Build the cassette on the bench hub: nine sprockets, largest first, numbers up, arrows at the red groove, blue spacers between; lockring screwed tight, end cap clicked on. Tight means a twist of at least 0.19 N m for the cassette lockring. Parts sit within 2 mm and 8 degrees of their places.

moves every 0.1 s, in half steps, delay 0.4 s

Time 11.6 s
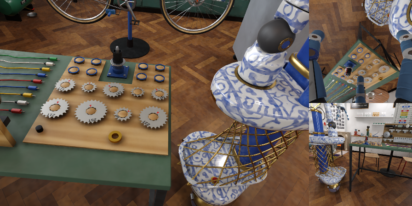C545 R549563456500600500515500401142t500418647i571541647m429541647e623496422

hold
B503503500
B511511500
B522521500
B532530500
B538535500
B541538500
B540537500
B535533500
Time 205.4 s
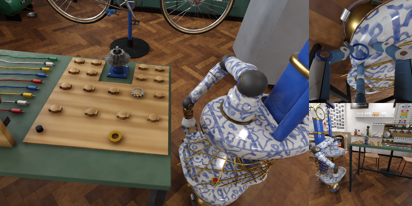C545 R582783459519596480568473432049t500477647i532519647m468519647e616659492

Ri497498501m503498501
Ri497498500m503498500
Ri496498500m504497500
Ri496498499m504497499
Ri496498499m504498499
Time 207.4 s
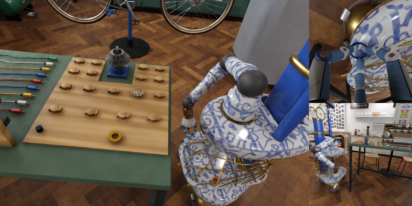C545 R581783459519596481568473432026t500477647i517510648m483509647e616659492

Rt500503501i497497498m504496498
Rt500504501i496496498m505495498
Rt500505499i495495497
Rt500508497
Rt500511496i495495498
hold
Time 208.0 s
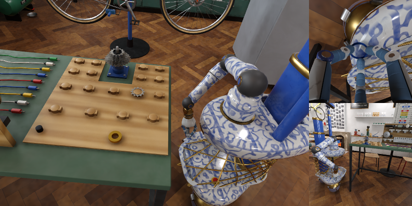C545 R581783459519596481568473432025t500477648i517510647m483510648e616659492

hold
hold
hold
R500502498
R500500498
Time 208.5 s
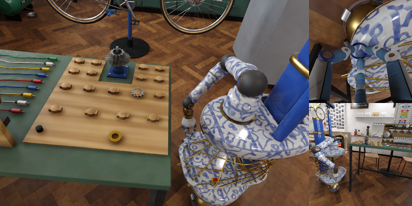C545 R581783459519596481568473432025t500479648i517510648m483511648e616659492

R500496498
R500492500
R498488502
R498486504
hold
hold
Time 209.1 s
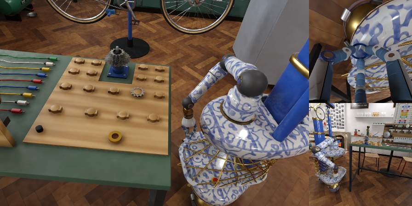C545 R581782459519596481568473432025t500480648i518510648m482511649e616659492

hold
R500496500
R500490500e504492498
R500478500e504482498
R500468500e500470500
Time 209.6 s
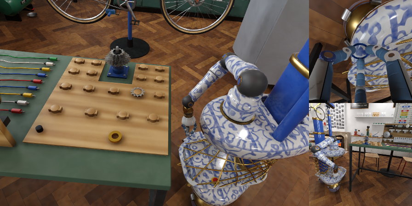C545 R581780459519596481568473432025t500480648i518510648m482511649e616657492

R500458500e500460502
R500450500e500452502
R500450500e500452502
R500458500e500458500
R500458500e500458500
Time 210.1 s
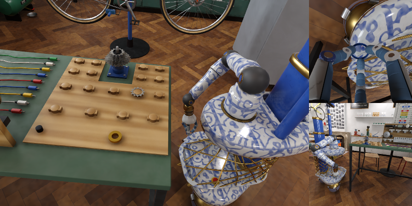C545 R581776459519596480568473432025t500480648i518510648m482511649e617653492

R500456500e500456500
R500456500e500456500
R500456500e500456500
R500460500e500460500
R500462500e500462500
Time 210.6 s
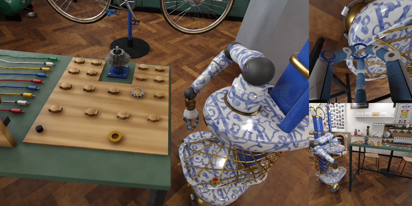C545 R581762459519596480568473432025t500480648i518510648m482511649e617641493

R500462500e500462500
R500460500e500460500
R500458500e500460500
R500462500e500462500
R500462500e500462500
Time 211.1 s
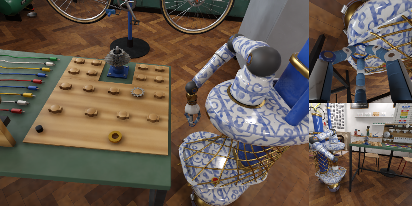C545 R581751459519596480568473432025t500480648i518510648m482511649e617630493

R500462498e500462500
R500462500e500462500
R500464500e500464500
R500464500e500464500
R500466500e500466498
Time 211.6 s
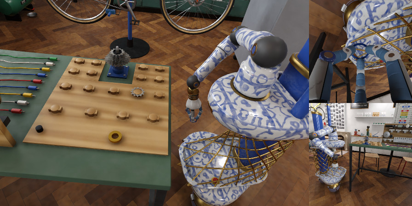C545 R581741459519596480568473432025t500480648i518510648m482511649e617619493

R500472500e498470496
R500482500e498476498
R500492500e498492498
hold
hold
